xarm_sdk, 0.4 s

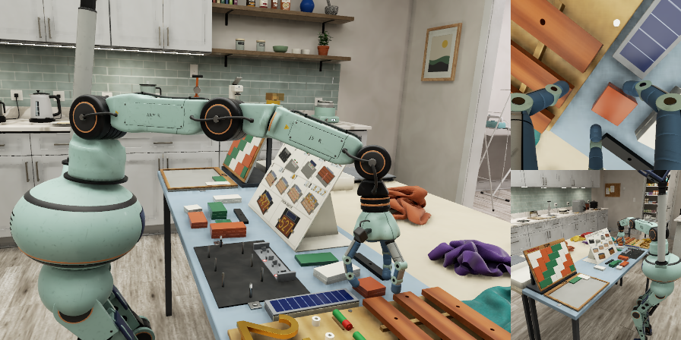R 484 -561 840, 1 -20 -98, 1 98 -20, 80, tips 0 -48 146, 41 24 146, -42 24 147. Base. Camera -69 -1125 1232, 41 89 -21, 91 -41 3
arm.set_servo_cartesian([484.4, -560.8, 840.2, -168.4, 0.4, 179.7])
arm.set_gripper_position(476)
arm.move_thumb(0.0, -47.6, 146.4)
arm.move_index(41.1, 24.0, 146.4)
arm.move_middle(-41.7, 24.0, 146.7)
base.move(0.0, 0.0, 0.0)

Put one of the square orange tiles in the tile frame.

arm.set_servo_cartesian([484.3, -560.7, 831.5, -168.4, 0.5, 179.5])
arm.set_gripper_position(393)
arm.move_thumb(0.0, -40.3, 145.3)
arm.move_index(33.2, 19.5, 145.3)
arm.move_middle(-33.7, 19.2, 145.5)
base.move(0.0, 0.1, 0.0)
